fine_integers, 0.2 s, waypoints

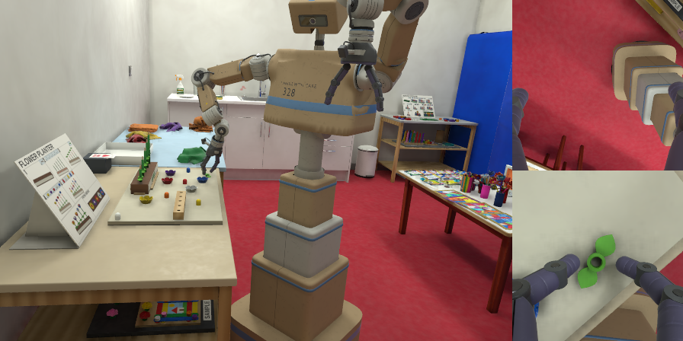R 143 -481 45, 3 -34 -94, -100 -9 1, 33, tips 0 -25 146, 0 25 147. L 417 380 475, 0 0 -100, 0 -100 0, 126, tips 0 75 146, 0 -74 147. Base. Camera 1336 860 562, -73 -63 -27, -67 74 5
14313,-48140,4457,21293,-19348,3697,3292,0,-2466,14612,0,2487,14676,41653,37981,47451,31416,-1,-41,12610,0,7455,14602,0,-7408,14653,0,0,0

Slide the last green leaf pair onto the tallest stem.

14345,-48106,3451,21317,-19343,3700,2376,0,-1954,14613,0,1979,14677,41632,37955,47459,31426,-2,-33,12610,0,7455,14602,0,-7408,14654,3,1,1
